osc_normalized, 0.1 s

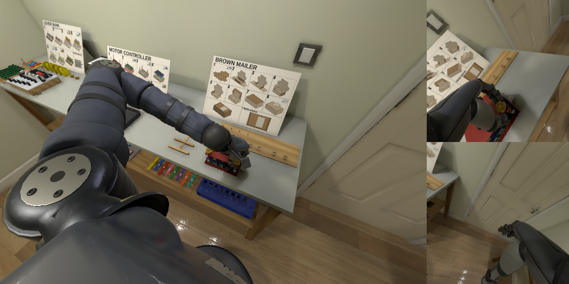R 357 -452 332, 0 0 -100, 100 0 0, 96, tips 15 -12 123, 21 106 124, 4 106 125, -13 107 122, -28 104 102. L 432 190 93, -3 1 -100, -98 19 3, 30, tips 15 -24 125, 24 -69 125, 7 -69 125, -10 -40 66, -21 -39 60. Base. Head 38 50. Camera 110 48 617, 50 40 -77, 62 -78 0

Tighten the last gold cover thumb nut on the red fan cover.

[0.000, 0.000, 0.000, 0.000, 0.000, 0.000, -1.00, 0.000, 0.000, 0.000, 0.000, 0.000, 0.000, 0.000, 0.000, 0.000, 0.000, 0.000, 0.000, 0.000, 0.000, 0.000, 0.003, -0.001, 0.000, -0.003, 0.000, 0.321, 0.37, 0.000, 0.000, 0.000, 0.000, 0.000, 0.000, 0.000, 0.000, 0.000, 0.000, 0.000, 0.000, 0.000, 0.000, 0.000, 0.000, 0.000, 0.000, 0.000, 0.000]
